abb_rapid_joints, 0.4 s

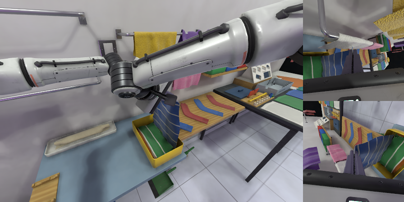R joints 127 -1 -116 91 80 -98 45, 553 -86 344, 64 -54 -55, -28 51 -82, 2. L joints 108 22 -106 75 79 -32 -72, 724 3 343, 72 -45 -53, 27 -51 81, 2. Torso joints 385. Base. Head 0 32. Camera 160 0 576, 85 0 -53, 0 -100 0
T_ROB_R: MoveAbsJ [126.5,-1.1,-115.7,91.3,80.0,-97.8,44.7], vmax, fine, tool0;
T_ROB_R: g_MoveTo 2.0;
T_ROB_L: MoveAbsJ [108.0,21.9,-106.0,75.1,79.0,-32.3,-71.6], vmax, fine, tool0;
T_ROB_L: g_MoveTo 2.0;
Set_torso [384.6];
Set_base [0.0,0.0,0.0];
Set_head [-0.1,31.9];

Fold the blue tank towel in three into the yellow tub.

T_ROB_R: MoveAbsJ [123.6,-5.4,-114.6,90.0,81.0,-98.6,49.1], vmax, fine, tool0;
T_ROB_R: g_MoveTo 0.0;
T_ROB_L: MoveAbsJ [108.5,27.3,-109.3,82.3,75.0,-30.9,-68.1], vmax, fine, tool0;
T_ROB_L: g_MoveTo 0.1;
Set_base [0.0,0.1,0.0];
